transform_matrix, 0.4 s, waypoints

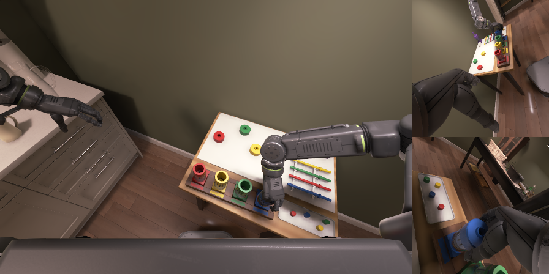R 279 -228 970, 1 2 -100, -99 -16 -2, 66, tips 13 0 104, 20 79 105, 5 79 105, -8 34 55, -18 32 50. L 437 391 1168, 0 1 -100, -26 97 1, 81, tips 13 10 103, 18 -89 104, 3 -90 105, -11 -90 102, -24 -88 86. Base. Head 0 55. Camera 126 1 1558, 57 0 -82, 0 -100 0
right matrix: 0.164 -0.986 0.012 0.279 -0.986 -0.163 0.023 -0.228 -0.020 -0.016 -1.000 0.970; gripper: 0.066; thumb: 0.013 0.000 0.104; index: 0.020 0.079 0.105; middle: 0.005 0.079 0.105; ring: -0.008 0.034 0.055; little: -0.018 0.032 0.050
left matrix: -0.965 -0.262 0.001 0.437 -0.262 0.965 0.010 0.391 -0.004 0.009 -1.000 1.168; gripper: 0.081; thumb: 0.013 0.010 0.103; index: 0.018 -0.089 0.104; middle: 0.003 -0.090 0.105; ring: -0.011 -0.090 0.102; little: -0.024 -0.088 0.086
base: 0.000 0.000 0.000
head: 0.000 0.960

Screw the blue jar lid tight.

right matrix: 0.348 -0.938 0.008 0.279 -0.938 -0.348 0.008 -0.231 -0.005 -0.011 -1.000 0.970; middle: 0.005 0.080 0.105
left matrix: -0.965 -0.262 0.001 0.437 -0.262 0.965 0.009 0.391 -0.004 0.008 -1.000 1.168
